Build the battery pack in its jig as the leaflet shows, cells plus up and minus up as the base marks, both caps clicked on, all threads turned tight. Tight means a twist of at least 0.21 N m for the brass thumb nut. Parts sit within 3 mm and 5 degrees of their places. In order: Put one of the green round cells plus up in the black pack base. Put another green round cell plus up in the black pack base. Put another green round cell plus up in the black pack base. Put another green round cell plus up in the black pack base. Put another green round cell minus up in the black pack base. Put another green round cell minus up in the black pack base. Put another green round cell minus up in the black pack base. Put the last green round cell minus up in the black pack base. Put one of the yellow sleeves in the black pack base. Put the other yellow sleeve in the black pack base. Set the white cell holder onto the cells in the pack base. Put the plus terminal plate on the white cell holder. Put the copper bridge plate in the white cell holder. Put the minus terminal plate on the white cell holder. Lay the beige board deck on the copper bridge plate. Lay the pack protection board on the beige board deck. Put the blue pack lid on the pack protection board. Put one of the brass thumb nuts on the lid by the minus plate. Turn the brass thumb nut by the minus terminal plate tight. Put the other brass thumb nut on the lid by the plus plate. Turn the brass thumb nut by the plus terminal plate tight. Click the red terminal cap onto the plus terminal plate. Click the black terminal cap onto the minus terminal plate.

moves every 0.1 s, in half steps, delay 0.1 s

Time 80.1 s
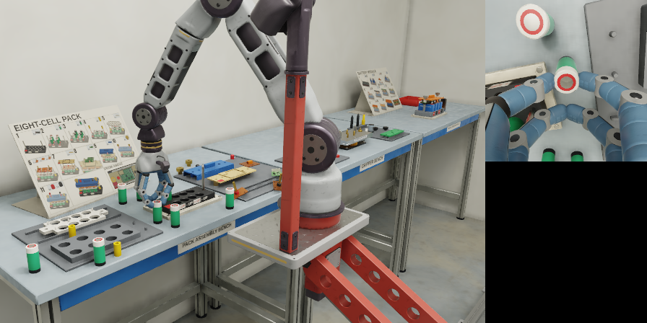C516 R436622571500600500422500438019t518483646i518519647m482505642r482495642e489483556

R500488500t500528485i500459476m500475484r500525484
R500468500t500527486i500460477m500476485r500524485
R500438500
R499410501
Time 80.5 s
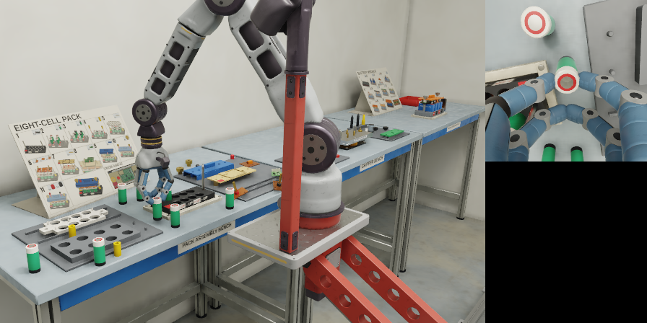C516 R436618570500600500422500438019t518484646i518519647m482505642r482495642e491482555

R500394503497498500500
R500392506i500461478m500477486r500523486
R506408520499496499500
R510430544501490499500t500526487
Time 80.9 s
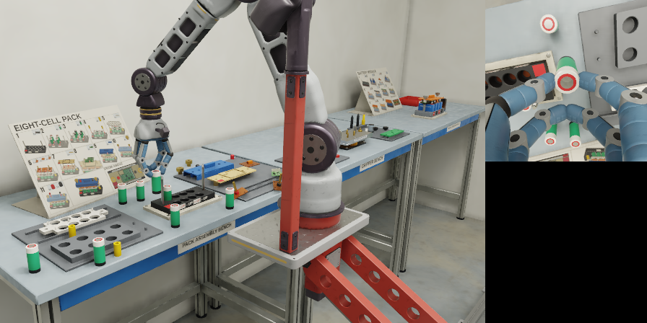C516 R436597571499600499422499437019t518484646i518519647m482505642r482495642e504474552

R518462572500482500500
R527486595500476500500
R532506609500474500500
R532512612500474500500
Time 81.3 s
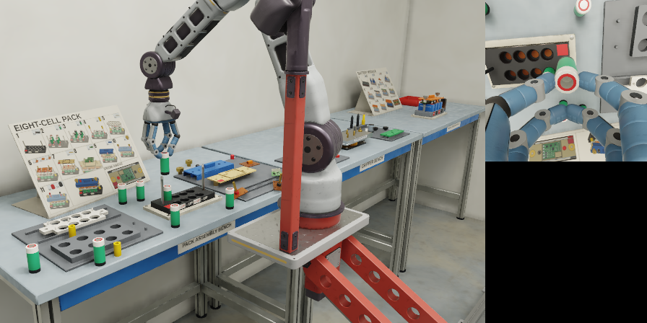C516 R441590587499600499432499427019t518484646i518519647m482505642r482495642e511472555

R528524605500476500500
R525542588501478499500
R520566565503484500500
R513586541503490500500
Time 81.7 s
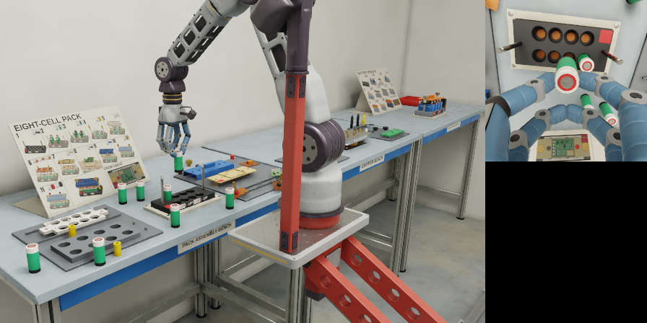C516 R447597607500600499445499417019t518484646i518519647m482505642r482495642e509475565

R506586523500494500500
R503566508
R501538501
hold
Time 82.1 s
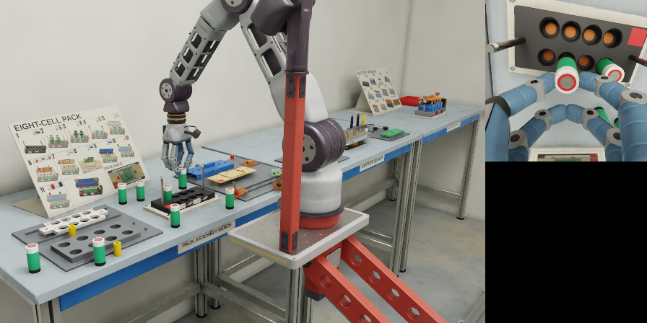C516 R448612612500600499448499415019t518484646i518519647m482505642r482495642e501481573

R499504499
hold
hold
R500502500
R500506500503500500500
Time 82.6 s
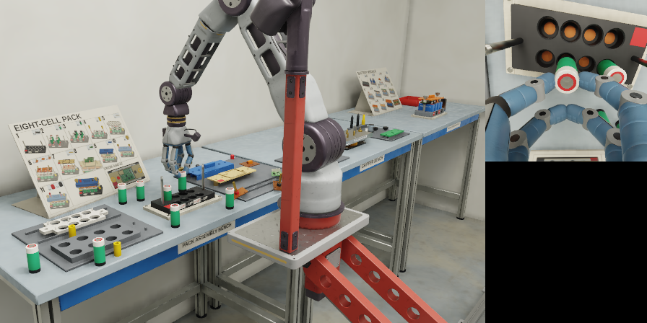C516 R448613612500600499448499415019t518484646i518519647m482505642r482495642e500482574

R501510499
R501510499
R501512499
R500512500
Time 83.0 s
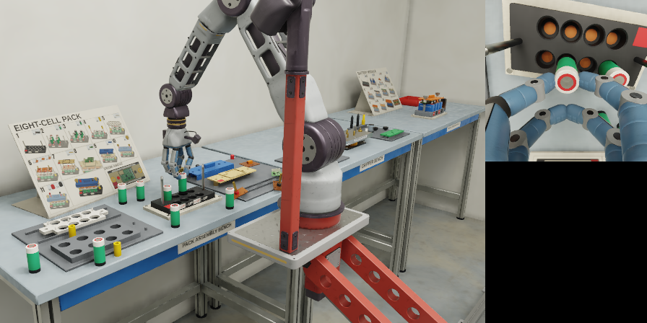C516 R448615612500600500448500415019t518484646i518519647m482505642r482495642e499482574

R500512500
R500510500
R500512500
R500512500
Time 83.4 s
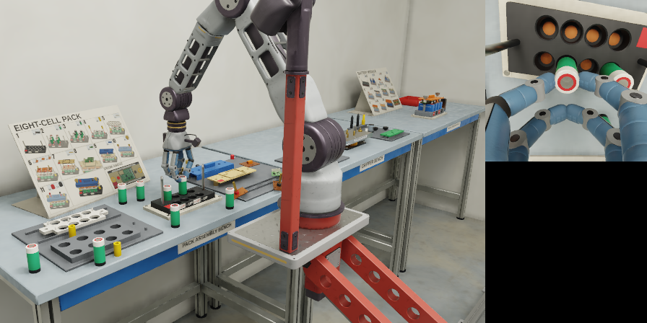C516 R448618612500600500448500415019t518484646i518519647m482505642r482495642e498483575

R500512500
R500510500
R500512500
R500510500
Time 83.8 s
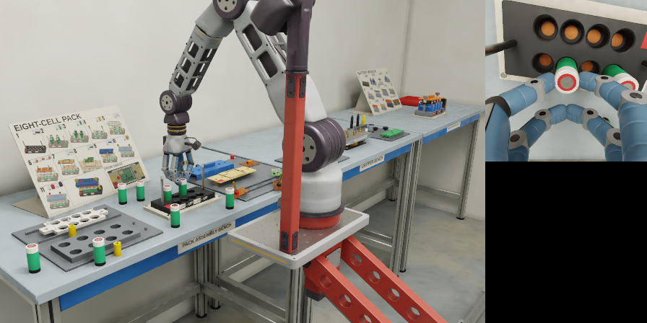C516 R448620612500600500448500415019t518484646i518519647m482505642r482495642e496484576

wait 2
R500504500t500516493i500475489m500486492r500514492
Rt500503499i500495499m500497499r500503499
Rt500499500i500500501m500501500r500499500
R500502500i500501500
Rt500499500
Ri500500499m500500499r500500499
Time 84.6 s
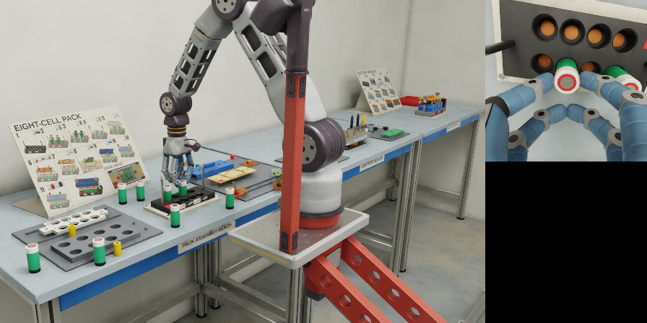C516 R448621612500600500448500415024t518481647i518521648m482507643r482493643e496485577

Rt500496500i500503499m500503500r500497500
Rt500495500i500504499m500510502r500490502
Rm500512503r500488503
R500496500t500499500i500501500m500511503r500489503
R500476500i500498500m500507502r500493502
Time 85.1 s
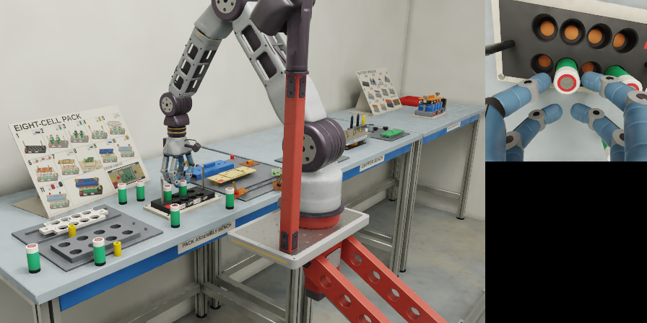C516 R448621612500600500448500415031t518477647i518524646m482514644r482486644e496485577

R500452500i500498500m500504501
R499420499m500503501r500497501
R497402494500502500500
R494408477501508499500
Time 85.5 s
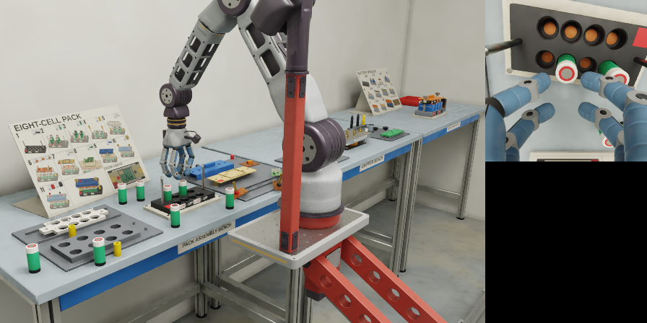C516 R448612612500600500448500415030t518477647i518523646m482521646r482479646e501481573

R486434458501514499500
R478466426500524500500
R471490402500534500500t500498500i500502500m500502500r500498500
R465508388500540500500m500503500r500497500
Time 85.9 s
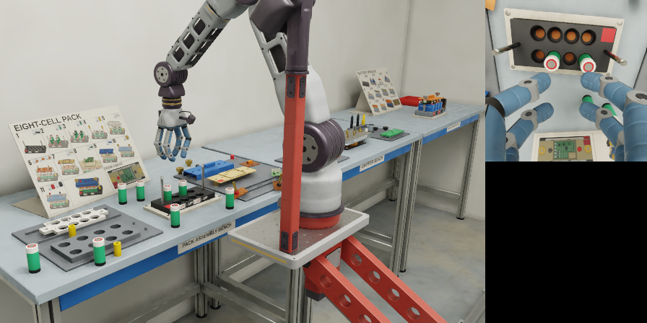C516 R445598603500600501439501420030t518477647i518523646m482522646r482478646e508475564

R465516385500540500500
R465520385497540500500
R465520385497540500500
R465522385499540501500
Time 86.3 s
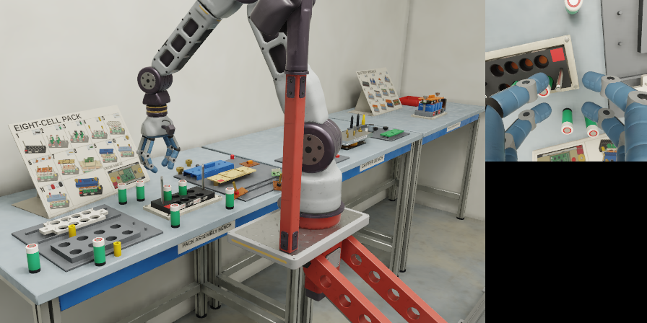C516 R438600579500600501419501441033t518475647i518525646m482525646r482475646e504475555

R465520385499540501500
R465520385499540501500
R465520385500540500500
R465520385500540500500
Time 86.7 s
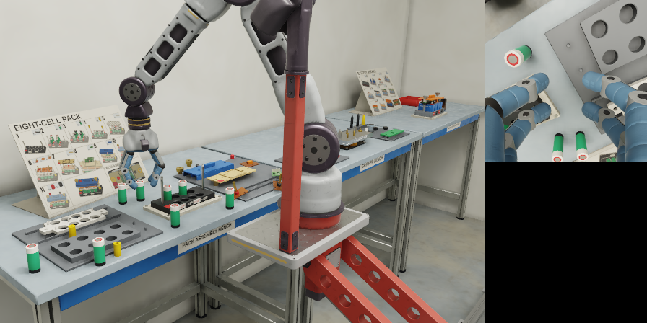C516 R430604555500600501406500466033t518475647i518525646m482525646r482475646e498477546

R463518387499540501500
R463520387499540501500
R463520387499538501500
R465518391499538501500
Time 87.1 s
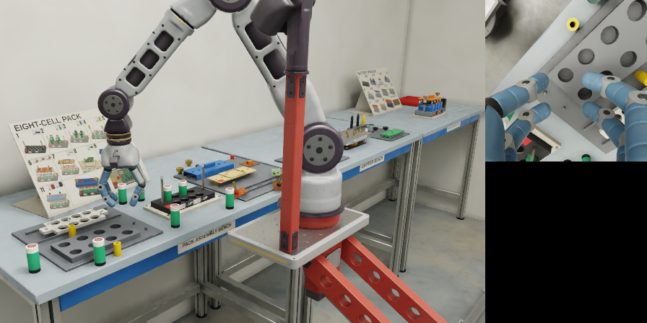C516 R423608531500600501400500494033t518475647i518525646m482525646r482475646e491481536

R471518402499534501500
R479522431499524501500
R487524459499514501500
R494516483
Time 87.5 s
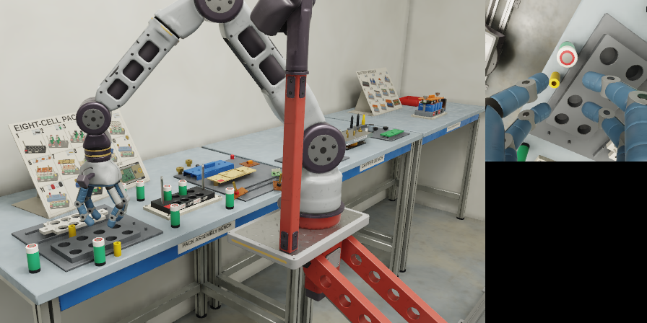C516 R416613512500600501402500517033t518475647i518525646m482525646r482475646e484486526

hold
hold
hold
hold
hold
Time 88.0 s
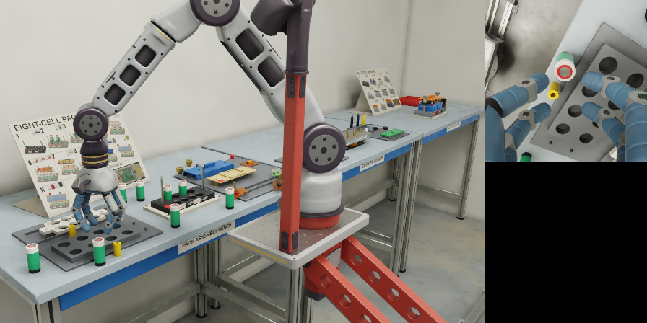C516 R415615510500600501402500520033t518475647i518525646m482525646r482475646e482487525

hold
R501500501
hold
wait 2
R501516499499502499500
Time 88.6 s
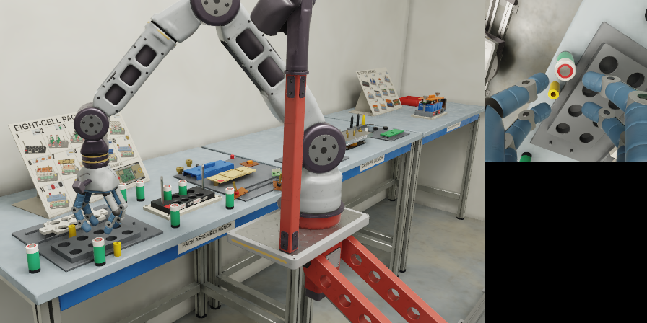C516 R416615510500600501402500520033t518475647i518525646m482525646r482475646e483487525

R501532499
R501536499
R501528499t500502500i500499500m500499500r500501500
R501518499t500506500i500495500m500495500r500505500
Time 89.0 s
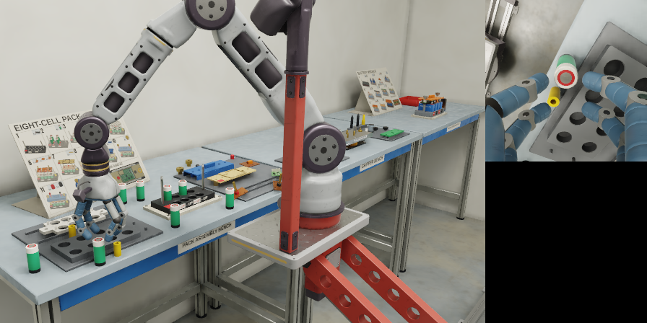C516 R416620509500600500402500521033t518475647i518525646m482525646r482475646e480489525

R500508500t500509500i500492500m500492500r500508500
R500504500t500510500i500489500m500489500r500511500
Rt500505500i500495500m500495500r500507500
Rt500500499i500501499m500495500r500505500
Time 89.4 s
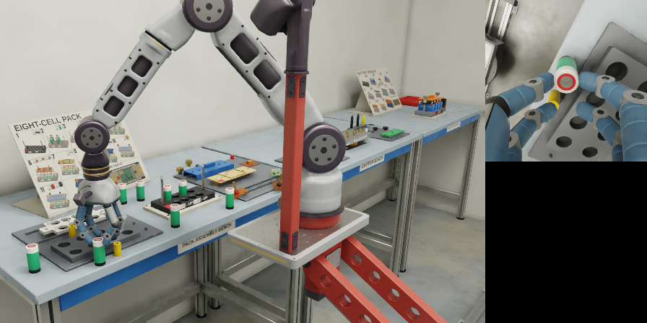C516 R416622509500600500402500521022t518482648i518520647m482517647r482483647e479490524

Rt500507497i500491497m500494498r500506498
Rt500518493i500475490m500479491r500520491
Rt500527487i500462480m500468481r500531481
R500498500t500531484i500458475m500468479r500531479
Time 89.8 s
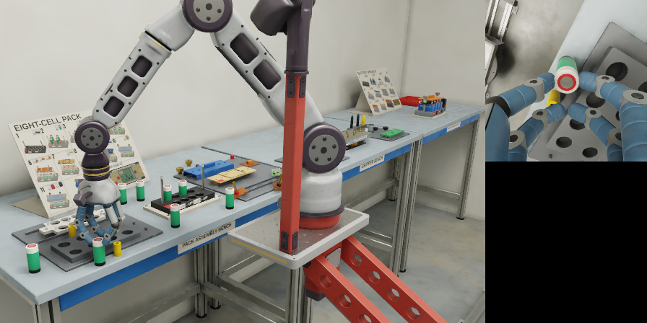C516 R416622509500600500402500521020t518483647i518519647m482506643r482494643e478491524

R501480501t500529485i500459477m500474483r500526483
R503458506500502500500i500460477m500475484r500525484
R508446520500508500500t500527486i500461479m500476485r500524486
R517448540500518500500i500462479r500523486
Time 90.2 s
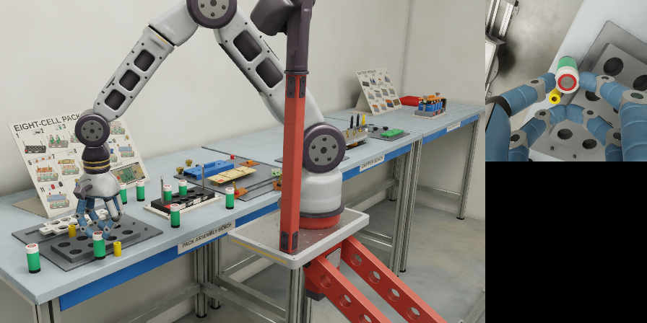C516 R416617510500600500402500522019t518484647i518519646m482505642r482495642e481488525

R531460568500530500500t500526487i500462480m500477486
R542474588500538500500i500463480r500522486
R546484601500542500500m500478487r500522487
R546488601500544500500
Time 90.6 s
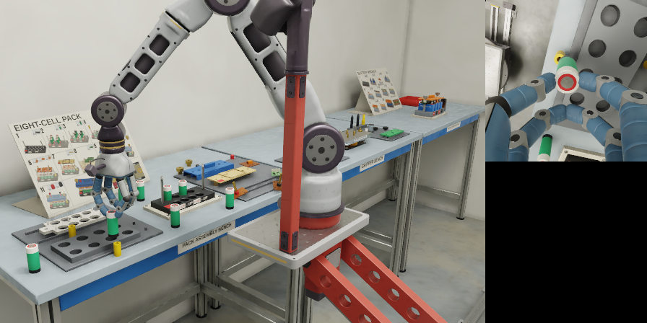C516 R424609525500600500410500543019t518484647i518519646m482505642r482495642e489482532

R546490601500544500500
R546490601501542499500
R548488602501542499500t500525487i500464481r500521487
R548490602501544499500
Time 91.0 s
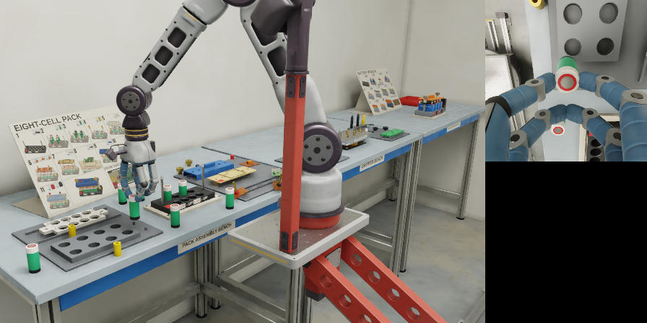C516 R433607546500600499427501569019t518484647i518519646m482505642r482495642e497477542

R546490601501544501500
R545490602503544500500
R546488601501544499500
R544488601501542499500i500463481r500522487
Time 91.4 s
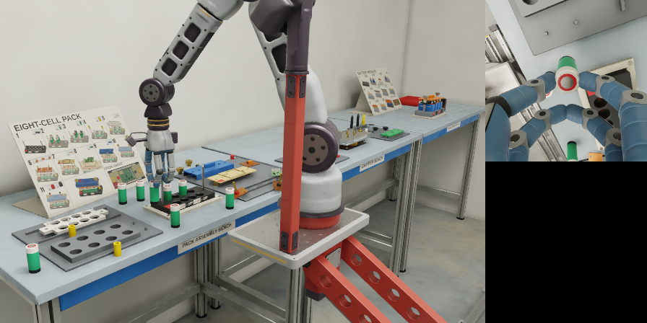C516 R443605567500600499453500588019t518484646i518519647m482505642r482495642e505474550

R544490595500540500500
R541496586500536500500
R530514567501528499500
R520534545501520499500
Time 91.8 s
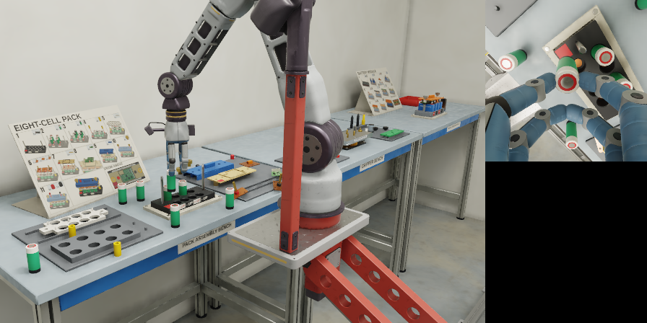C516 R453604586499600499479501598019t518484646i518519647m482505642r482495642e511472557

R510544524
R506540508503504500500
R500526500
R500510500
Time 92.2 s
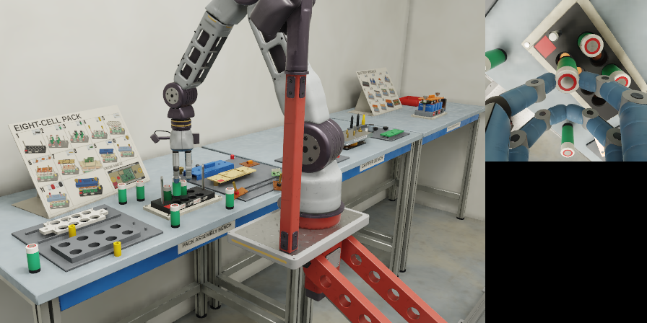C516 R454612591500600500486500599019t518484646i518519647m482505642r482495642e506475562

hold
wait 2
R500504497
R499508496
R499512496
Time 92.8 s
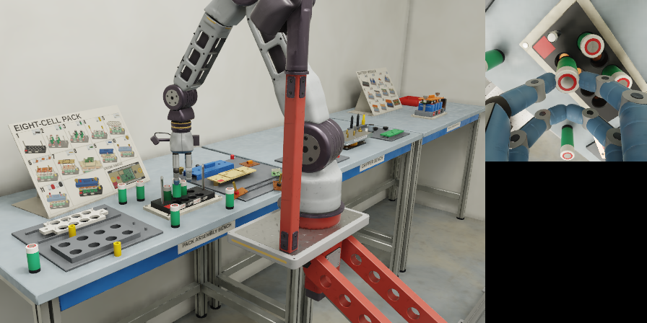C516 R454613591500600500486500599019t518484646i518519647m482505642r482495642e505476563

R500512497
R500512497
R500510497
R500510500
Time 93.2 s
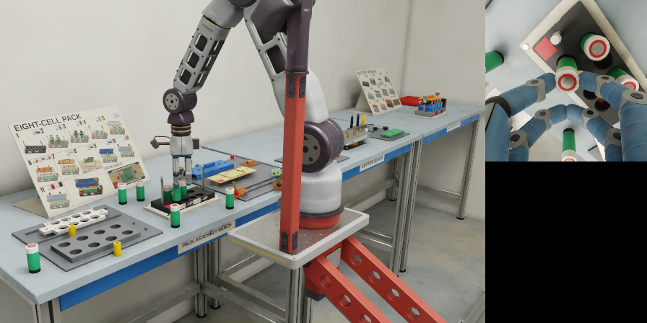C516 R454616590500600500485500599019t518484646i518519647m482505642r482495642e503477563

R500510500
R500512500
R500512500
R500512500
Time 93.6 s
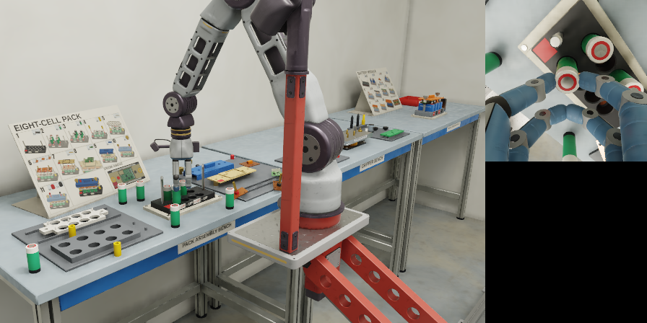C516 R454618590500600500485500599019t518484646i518519647m482505642r482495642e502478564

R500510500
R500510500
R500510500
hold
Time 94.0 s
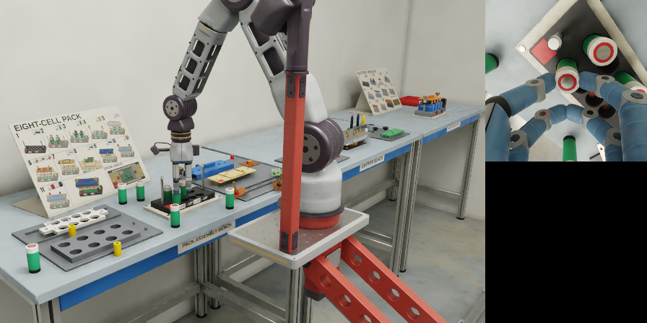C516 R454620590500600500485500599019t518484646i518519647m482505642r482495642e500479565

R500502500
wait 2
R500504500t500518492i500472488m500484491r500516491
Rt500505498i500491498m500495498r500505498
Rt500499500i500500501m500501500r500499500
R500502500i500501500
hold
Rt500499500i500500499m500500499r500500499
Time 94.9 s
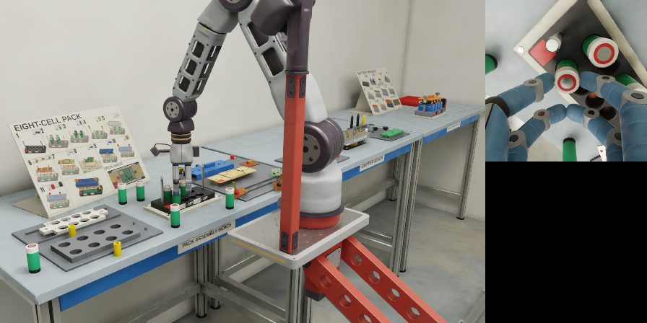C516 R454621590499600500486500599023t518482647i518521647m482507643r482493643e499479565

Rt500497500i500503500m500502500r500498500
Rt500494500i500505500m500509502r500491502
Rm500512503r500488503
Rt500498500i500502500m500512503r500489503
R500496500i500499500m500508502r500492502
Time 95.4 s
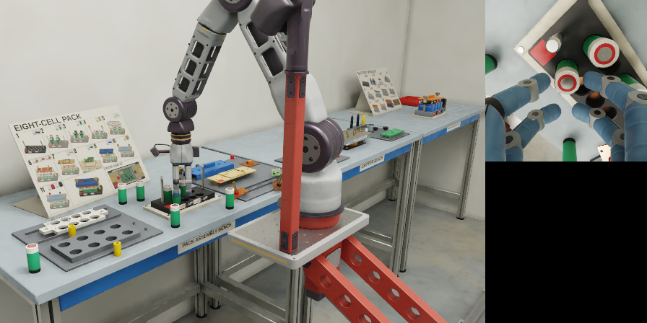C516 R454621590500600500485500599033t518476647i518526647m482516645r482484645e499479565

R501482499t500501500i500497500
R501466493500498500500m500503501r500497501
R503462472501494496500
R503468446501490490500t500499500i500501500m500503501r500497501
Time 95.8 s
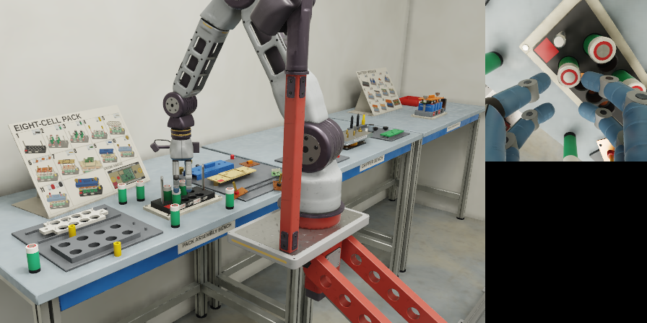C516 R454617589500600500485500599030t518477647i518523647m482522646r482479646e502477564

R503476421504486484500t500498500m500503500r500497500
R506482407506484483500r500497500
R507488408504484484500
R506492421501486484500
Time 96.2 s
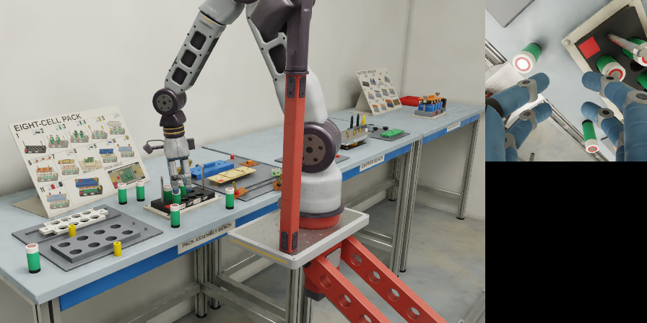C516 R456612572510599504475498597033t518475647i518524647m482524647r482476647e504475554

R503504446500490489500
R501512467
R501512487500498497500
hold
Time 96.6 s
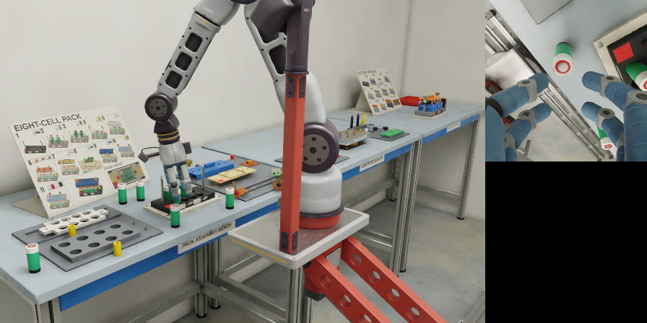C516 R456613562516599506469500595033t518475647i518525647m482525647r482475647e502475548

hold
hold
R501518499
R503534497497500500500
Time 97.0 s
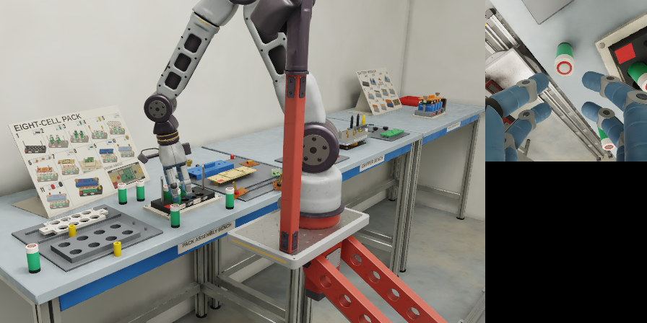C516 R456613562516598506468500595033t518475647i518525647m482525647r482475647e501475548

R503540497
R501530499t500502500i500497500m500498500r500502500
R499520499t500506500i500494500m500495500r500505500
R500510500t500509500i500490500m500492500r500508500
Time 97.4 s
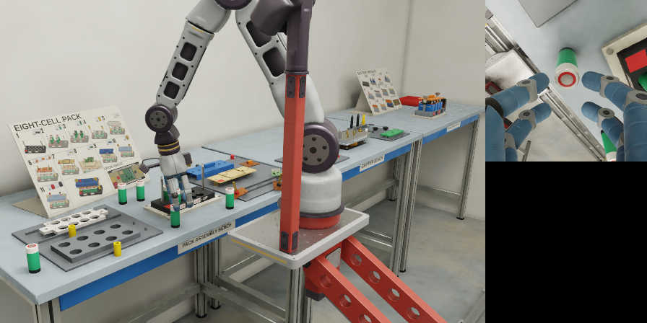C516 R457621561517598505468501595031t518476647i518523647m482524647r482476647e495478549

Rt500511500i500494500m500489500r500511500
R500502500t500501500i500499499m500495500r500505500
R500502500m500495500r500505500
Rt500508497i500488496m500493497r500507497
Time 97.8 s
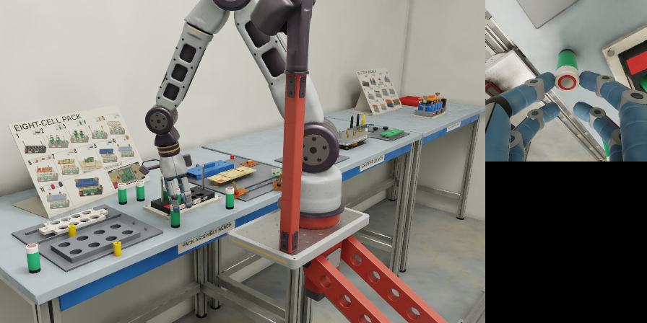C516 R457621561516599505468501595023t518482648i518521648m482515647r482485647e494479550

Rt500520492i500474489m500479490r500521490
Rt500529486i500461480m500468481r500532481
R500496500t500531483i500457475m500470480r500530480
R500478500t500529485i500459477m500474484r500526484
